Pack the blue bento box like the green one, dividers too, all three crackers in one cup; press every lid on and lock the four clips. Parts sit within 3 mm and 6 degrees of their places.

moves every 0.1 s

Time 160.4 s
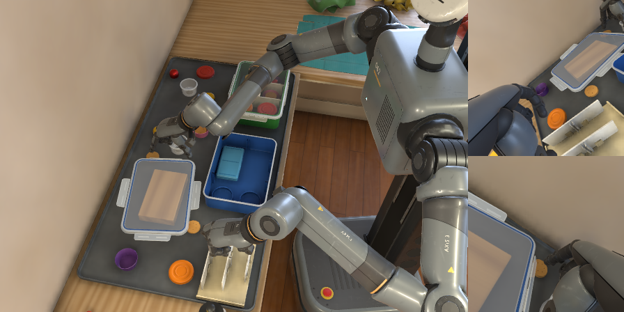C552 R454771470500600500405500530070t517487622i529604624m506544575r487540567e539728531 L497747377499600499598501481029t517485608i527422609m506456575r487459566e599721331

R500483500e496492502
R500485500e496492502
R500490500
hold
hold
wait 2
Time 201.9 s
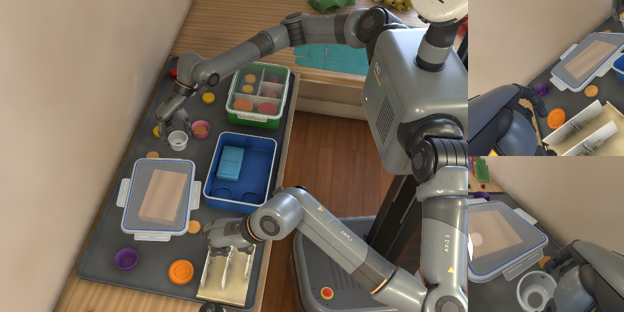C552 R457770483518593467407505462034t516510624i526576625m506544567r487541560e550723552 L497747377499600499598501481029t517485608i527422609m506456575r487459566e599721331

R504470499
R512465490
R520465482
R528474474500498500500
R536486467500496500500
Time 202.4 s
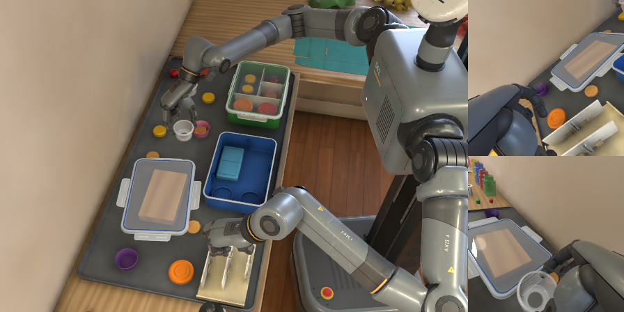C552 R465753476518593468408505462034t516510624i526576625m506544567r487541560e550719556 L497747377499600499598501481029t517485608i527422609m506456575r487459566e599721331

R541496461500495500500
R542500459500495500500
R543501459499495500500e501507496
R544500459499496500500
R545500459500495499500
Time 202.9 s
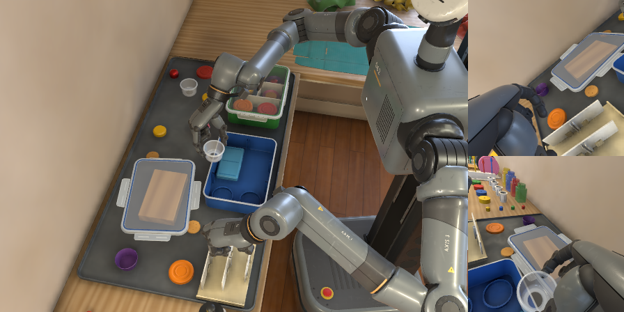C552 R488752455520593469411504454034t516510624i526576625m506544567r487541560e552723554 L497747377499600499598501481029t517485608i527422609m506456575r487459566e599720331

R543501460500495499500
R540501461499496500500
R536502465499496500500
R528510474500497500500
R520519482t502506500i499495499r500501499
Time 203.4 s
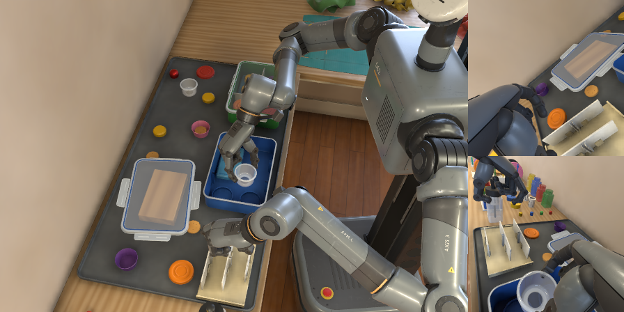C552 R508754436523593471415504448034t516510624i526576625m506544567r487541560e550730546 L498747377499600499598501481029t517485608i527422609m506456575r487459566e599720331

R511524491
R504522496
R501513499
hold
hold
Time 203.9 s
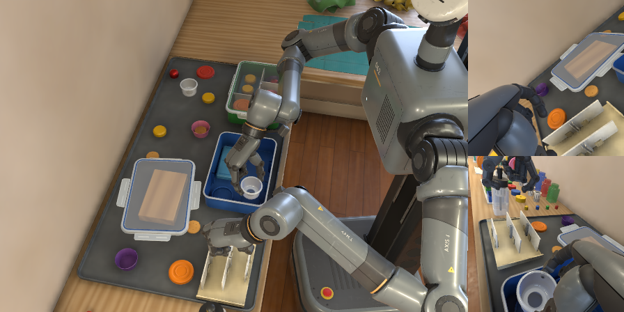C552 R511762433523593471415505447034t517510624i526576625m506544567r487542559e552734544 L497747377499600499598501481029t517485608i527422609m506456575r487459566e599720331

R500500500
R500502500
R499508501499500498500
R498515501498500497500
R498519501
R500521501500500499500
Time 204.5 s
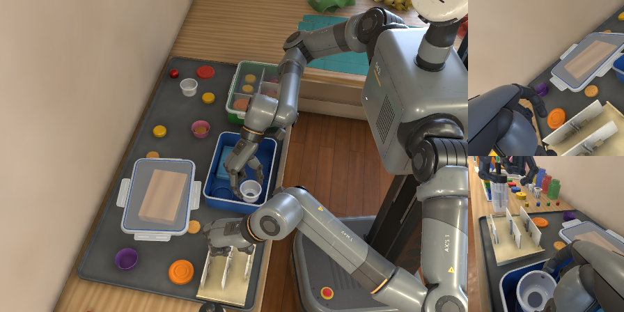C552 R511768433526592469415506447034t517510624i526576625m506544567r487542559e554736545 L497747377499600499598501481029t517485608i527422609m506456575r487459566e599721331

R500517500
R500512500t500504500i499496500
R500506500t500501500i500499500
R501502500t500499500i500501500
Rt500499500i500501500
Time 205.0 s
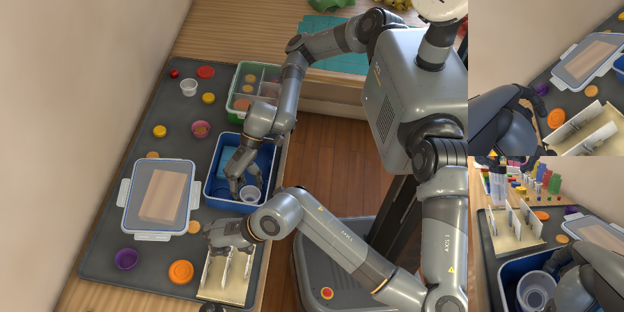C552 R511774433526592469415507447035t517509624i526577625m506544567r487542559e556738544 L497747377499600499598501481029t517485608i527422609m506456575r487459566e599720331

Rt500498500i500502500
Rt500497500i500502500
Rt500498500i500502500
Rt501500500i500504500m500500504r500499504
Rt500502500m500500506r500499505
Rm500500506r500499505
Rm500500504r500500504
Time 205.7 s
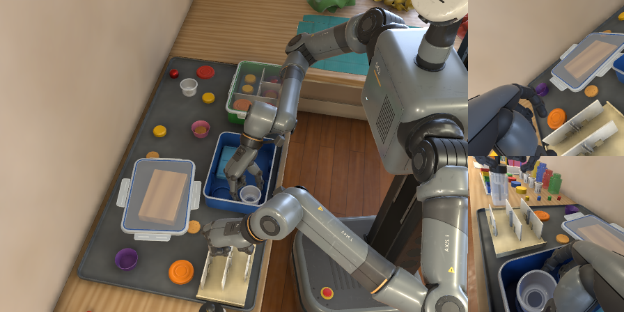C552 R511774433526592469415507447039t517508624i527582625m506544571r487541563e556738544 L497747377499600499598501481029t517485608i527422609m506456575r487459566e599721331

hold
hold
R497494503m500500501
R495487505
R495480506
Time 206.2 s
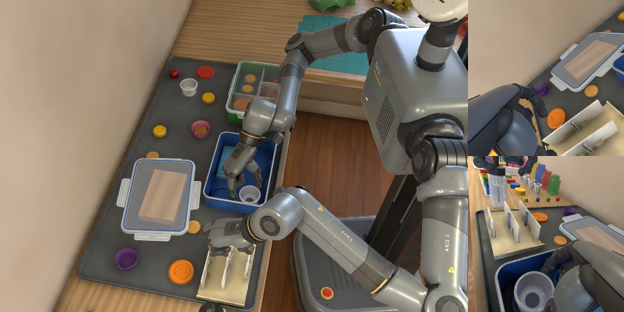C552 R510771434526592469415506447038t517509624i527583625m506544575r487541566e555736545 L497747377499600499598501481029t517485608i527422609m506456575r487459566e599721331

R496476505
R497476504e492487505
R498482502
R499491502
hold
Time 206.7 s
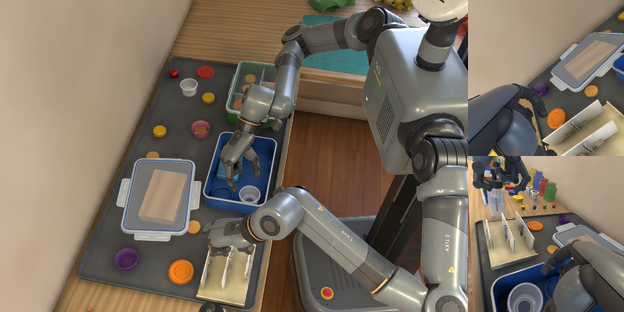C552 R508761436526592469415506447038t517509624i527583625m506544575r487541566e552732547 L497747377499600499598501481029t517485608i527422609m506456575r487459566e599720331

R500500500
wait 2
Rt500498500i500504500
Rt500491500i501511501
Rt500484500i502518500
Rt500481498i502517498
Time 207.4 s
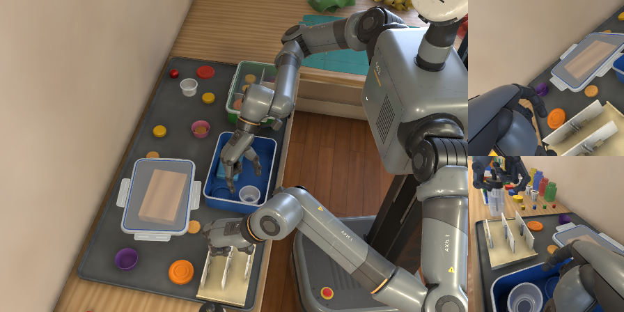C552 R508761436526592469415507447053t517500624i528595626m506544575r487541566e552731547 L497747377499600499598501481029t517485608i527422609m506456575r487459566e599720331

Ri501510498
hold
Ri500503499
hold
R499499501i500499500
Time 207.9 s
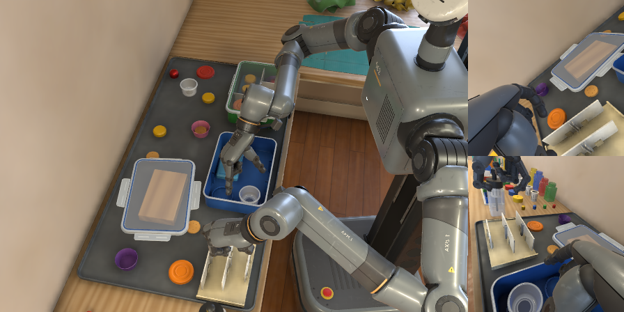C552 R508761436526592469415507447070t517488622i529605624m506544575r487541566e552732547 L497747377499600499598501481029t517485608i527422609m506456575r487459566e599720331

R492497506501501501500t500504501i499495501m500500499r500500499
R484494511502502501500t500502501i500498501m500500501r500499500
R475495517503503502500i500501500m500500501
R469498521504504503500t500504501i500501499
R467500522505505503500t500507502i500499500m500500499
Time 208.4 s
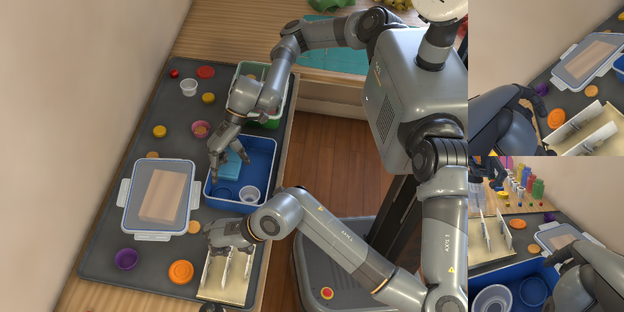C552 R496760444521594473412506452063t517492623i528599626m506544575r487540566e550728549 L497747377499600499598501481029t517485608i527422609m506456575r487459566e599720331

R467499522505505502500t500504501i500500499m500500499
R467499523504505502500i500501500
R467500523504505503500t500503501i500497501m500500498r500501499
R467500522505505503500t500500499i500498500m500500501r500500501
R467499522505504503500t500503499i500497499m500500501r500500501
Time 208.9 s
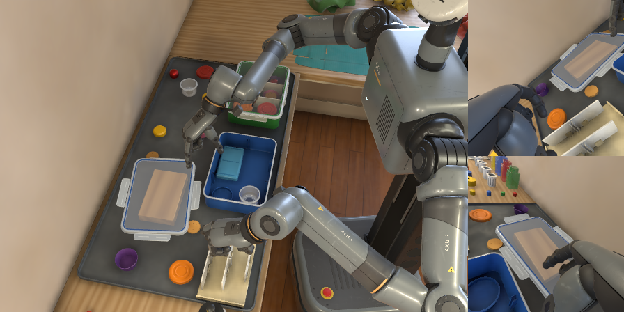C552 R478759457515597480408506461057t517497624i528596626m506544574r487540567e548724549 L497747377499600499598501481029t517485608i527422609m506456575r487459566e599720331

R467500522505505503500i500498499
R467499523505505503500t500503500i500497500
R468500523504505503500t500505499i500495500
R467500522504505503500t500506498i500495500
R468501522505504503500t500505496i500496498
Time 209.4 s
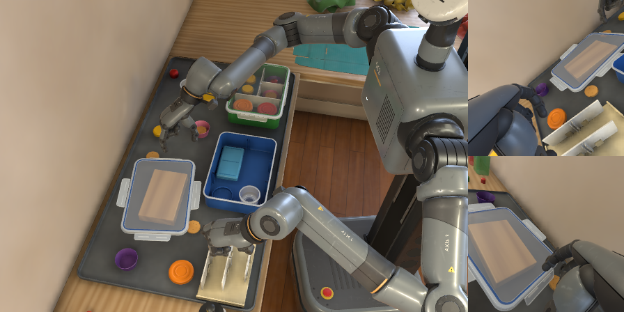C552 R460760469509599487405505470047t517504622i528590625m506544575r487540567e544720547 L497747377499600499598501481029t517485608i527422609m506456575r487459566e599720331

R468501522505504503500t500505493i500495494e491492494
R468504521505505503500t500505493i500495493e491493493
R468508521504505503500t500505493i500496493
R471513520504505503500t500504494i500496493
R472517519505505503500t500502500i500498500r500500499
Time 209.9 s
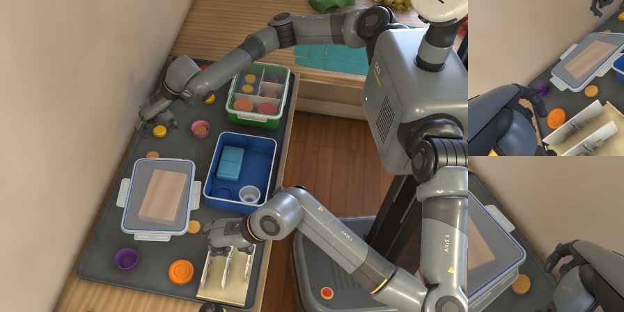C552 R443764481504600494402502478035t517512612i527582614m506544575r487540567e539718543 L497747377499600499598501481029t517485608i527422609m506456575r487459566e599721331

R473520517505505503500t500504500i500496500m500500497r500500497
R476523514504504503500t500503495i500496494m500500499r500500499
R485523508503503502500t500502499i500498499
R494520502t500501500i500499500m500500498r500501498
R499513500t500499500i500501500m500500501r500500501
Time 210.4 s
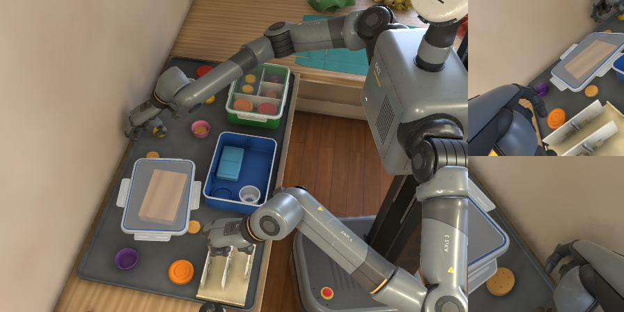C552 R434775486501600500401501483030t517515612i527579614m506544573r487541564e536720535 L497747377499600499598501481029t517485608i527422609m506456575r487459566e599721331

R500504499500500501500t500502498i500498497m500500501r500500501
Ri500498497m500500498r500500498
Ri500498499
R501501500t500498500i500501500m500500501r500500501
R502507497t500501500i500499500m500500501r500500502
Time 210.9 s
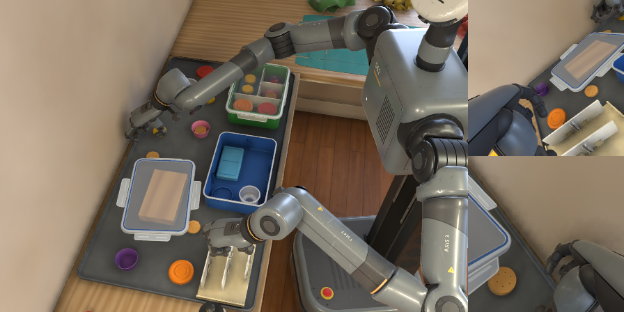C552 R434776485500600500401500483028t518516610i527577611m506544572r487540564e537721535 L497747377499600499598501481029t517485608i527422609m506456575r487459566e599721331

R503513493t500499500i500501500m500500503r500500503
R505515486t500501499i500499499m500500499r500500499
R507512481t500501500m500500497r500500497
R508508480t500501500
R507504482t500501500m500500497r500500497
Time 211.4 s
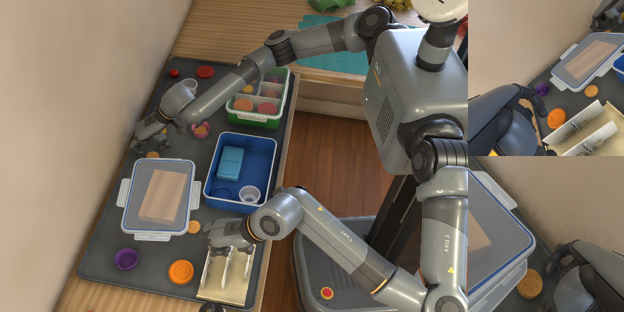C552 R437782478500600500401500484027t518516609i527576610m506544571r487541563e537725531 L497747377499600499598501481029t517485608i527422609m506456575r487459566e599721331

R505503484i500499500m500500497r500500497
R504503488m500500497r500501498e499500496
R503502493t500501498i500499498r500501498
Rt500500499
R500502500t500499499i500501499m500500501r500500501
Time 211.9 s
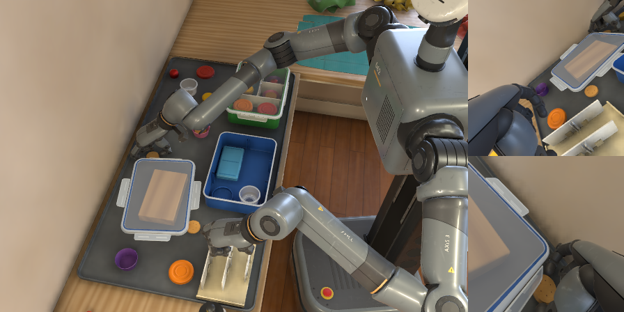C552 R439783473500600500401500483025t517518607i527575608m506544567r487542560e537725529 L497747377499600499598501481029t517485608i527422609m506456575r487459566e599721331

Rm500500502
Rt500503500i500498501m500500507r500499507
Rt500505500i500496501
hold
Rt500503500i500495500m500500502
Rt500499500i500499500
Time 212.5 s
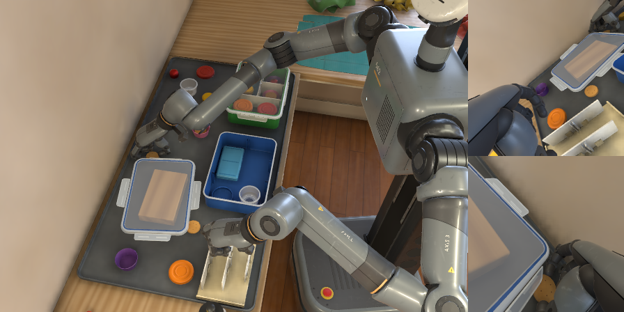C552 R439783473500600500401500483020t517521608i526572609m506544575r487540567e537725529 L498747377499600499598501481029t517485608i527422609m506456575r487459566e599721331

R500502500t500501499i500497499m500500498r500500498
Rm500500497r500500497
Rt501504499i500496499m500500497
Rm500500497r500500497
Rm500500497r500500497
Rt500503500m500500497r500500497
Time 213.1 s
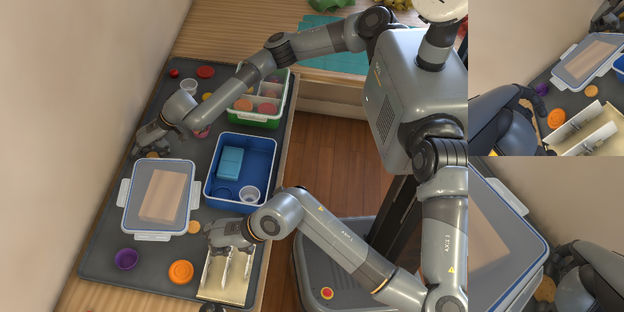C552 R439783473500600500401500483020t517521607i526571608m506544570r487541562e537725529 L498747377499600499598501481029t517485608i527422609m506456575r487459566e599721331

R500501500m500500497r500500497
hold
Rm500500497r500501498
hold
R500501502
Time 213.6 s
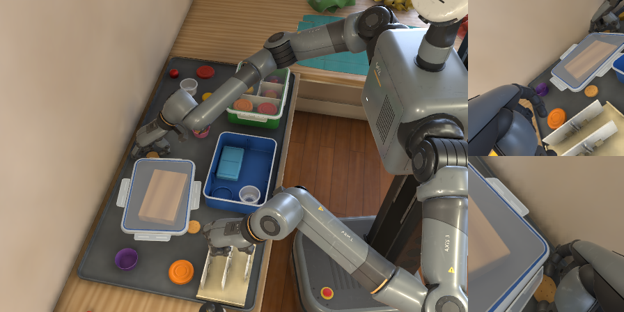C552 R439783473500600500401500484020t517521607i526571608m506544566r487541559e537725529 L498747377499600499598501481029t517485608i527422609m506456575r487459566e599721331

R498499507
R495498514
R492495522
R491491526
R494484523
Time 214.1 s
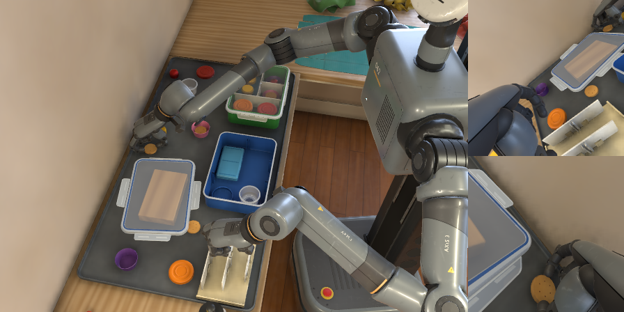C552 R436781481500600500401500484019t517521608i526571608m506544566r487542559e537723532 L497747377499600499598501481029t517485608i527422609m506456575r487459566e599721331

R500478518
R513477513
R527480512
R541485514e524496540
R550490517e531496543
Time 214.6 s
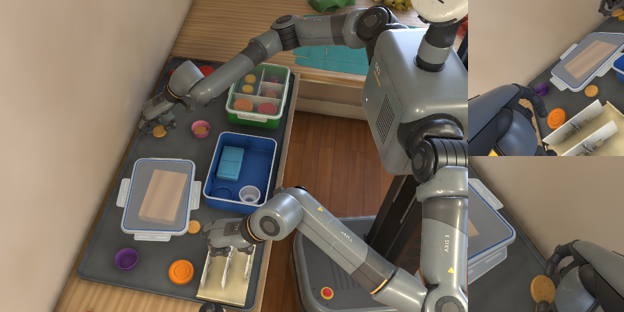C552 R446771489500600500401500483019t517521608i526571608m506544566r487542559e544720547 L497747377499600499598501481029t517485608i527422609m506456575r487459566e599721331

R555493517e536495542
R555495516e536493537
R548497514e532490531
R537499511t501504499i500496500m500501500r500501499
R523506507
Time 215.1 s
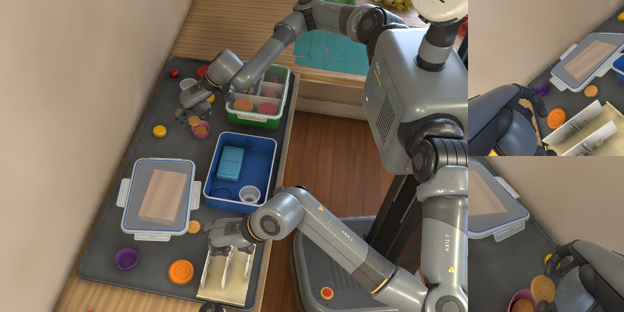C552 R472768497499600500401499484020t517521608i526571609m506544565r487542558e561717565 L498747377499600499598501481029t517485608i527422609m506456575r487459566e599721331

R512512504
R504509502
R501503500
hold
hold
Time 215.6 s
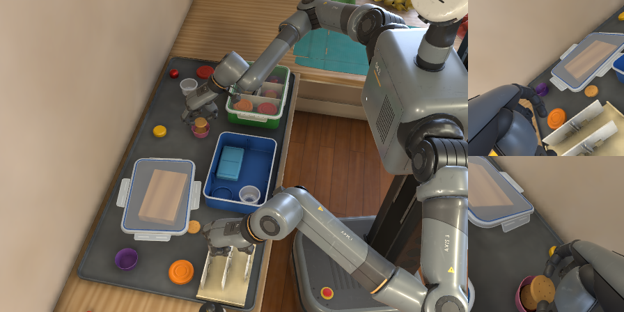C552 R475771498500600500401500484020t517521608i526571609m506545565r487542558e564717567 L497747377499600499598501481029t517485608i527422609m506456575r487459566e599721331

R500505500
R499511501
R499512501
R499510501t501503499i500497499
Rt500501500i500499500
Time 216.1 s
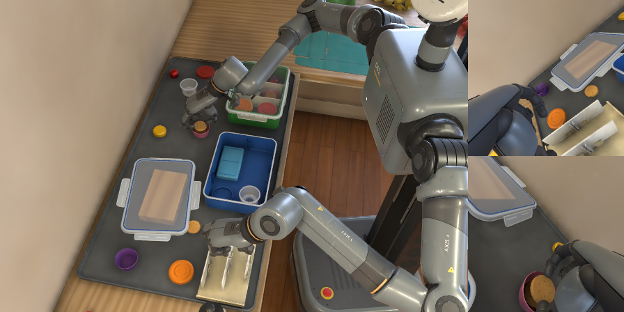C552 R474776499500600500401500484020t517521608i526571609m506545565r487542558e564719566 L497747377499600499598501481029t517485608i527422609m506456575r487459566e599721331

Rt500499500i500501500
R500500500t500498500i500502500
Rt500497500i500503500
Rt500494500i501507499m500499504r500499504
Rm500500506r500498506
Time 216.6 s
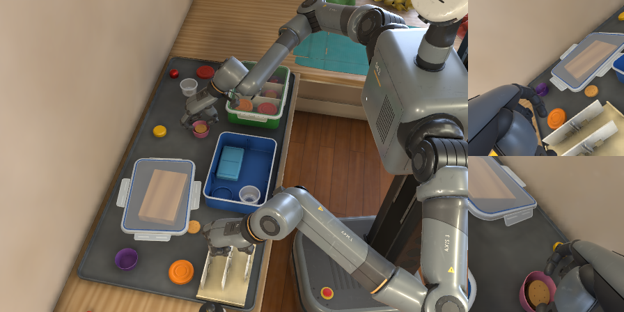C552 R474776499500600500401500484027t517517608i527576609m506544568r487542560e564719566 L497747377499600499598501481029t517485608i527422609m506456575r487459566e599721331

Rt500497500i500503500m500500506r500498507
Rm500500505r500499505
hold
Rm500500502
Rr500500501
Rm500500501
R500499500
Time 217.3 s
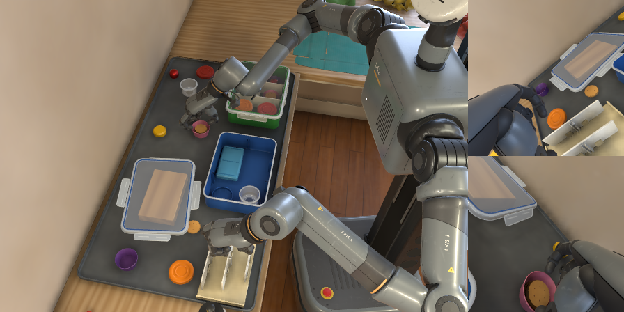C552 R474776499500600500401500484029t517515608i527577609m506544575r487540567e564719566 L497747377499600499598501481029t517485608i527422609m506456575r487459566e599721331

R500493500
R500486500
R501480499
R501477499
R500478500
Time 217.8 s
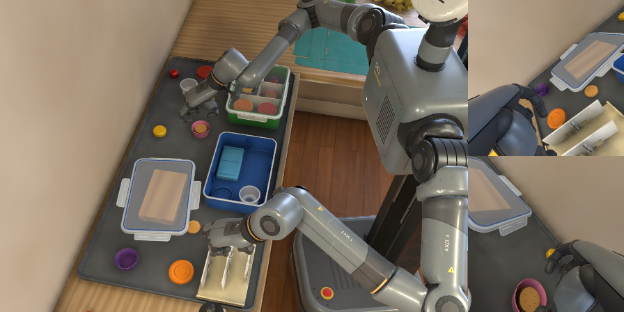C552 R475767498500600500401500484029t517515608i527577609m506544575r487540567e564716567 L497747377499600499598501481029t517485608i527422609m506456575r487459566e599721331

R500482500
R500490500
hold
R500500500
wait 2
Rt500498504i500503505
Rt500492511i501512513
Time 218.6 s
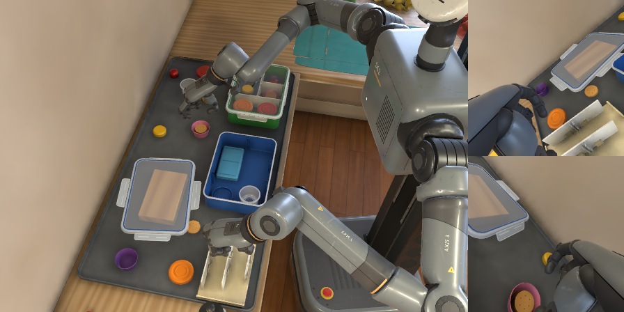C552 R475763498500600500401500484030t517515609i527578611m506544575r487540567e563714567 L497747377499600499598501481029t517485608i527422609m506456575r487459566e599721331

Rt500482514i502521514
Rt500476510i502522508
hold
Ri500505499
Rt500496499
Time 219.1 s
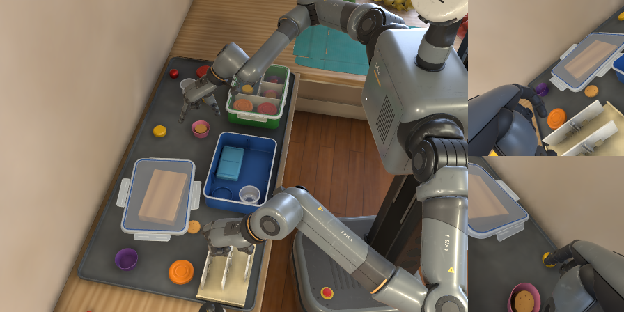C552 R475763498500600500401500484068t517489622i529604624m506544575r487540567e563714567 L497747377499600499598501481029t517485608i527422609m506456575r487459566e599721331

hold
hold
hold
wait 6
R494494493500503501500
R487489484500506501500
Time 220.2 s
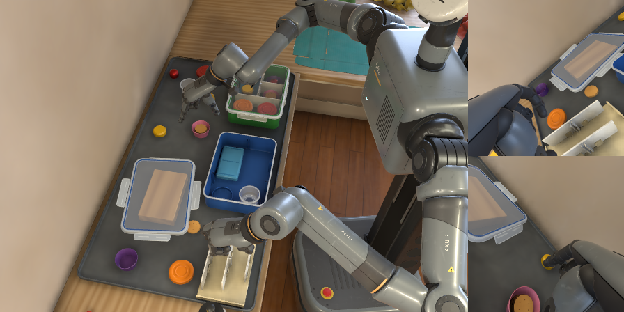C552 R473762496499600500401499487068t517487622i529601625m506544575r487540567e562715566 L498747377499600499598501481029t517485608i527422609m506456575r487459566e599721331

R477488472500509500500
R470490462500511500500
R465493455500512500500e457509452
R464497454501513500500e459505447
R470503461501512501500e469503452
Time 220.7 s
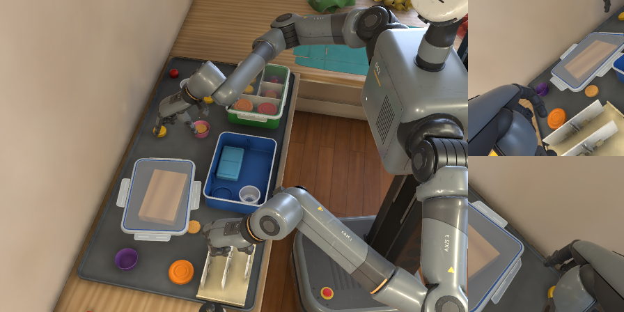C552 R456758475500600500400500508068t517487622i529601625m506544575r487540567e542720545 L497747377499600499598501481029t517485608i527422609m506456575r487459566e599720331

R476508469500510501500
R485515483
R494519494
R499514500
hold
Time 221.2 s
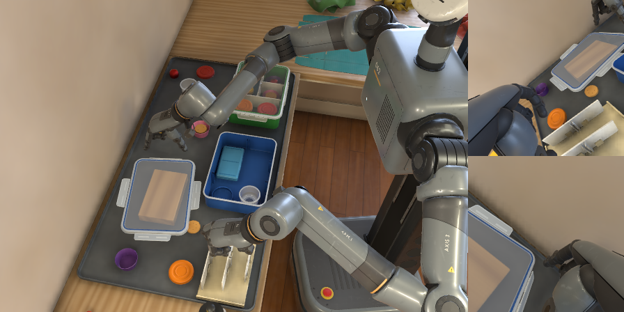C552 R451765469500600500401500514068t517487622i529601625m506544575r487540567e537722533 L497747377499600499598501481029t517485608i527422609m506456575r487459566e599720331

hold
R500500500
hold
hold
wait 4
R500510500
